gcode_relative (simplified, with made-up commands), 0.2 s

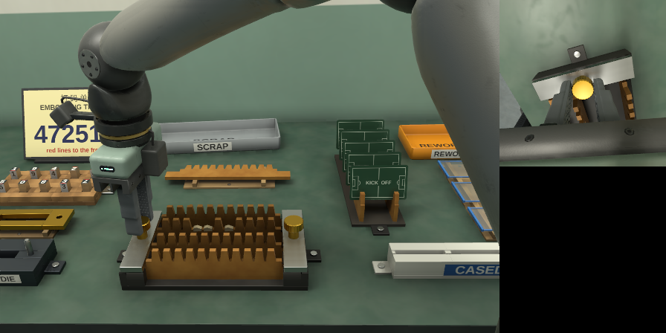R 354 443 866, 0 0 -100, 98 -19 0, 25. Camera -205 260 1239, 88 5 -47, 4 -100 -3

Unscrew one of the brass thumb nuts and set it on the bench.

G91 G1 X0.1 Y-0.1 Z1.3 A0.0 B0.0 C24.8 S0.0
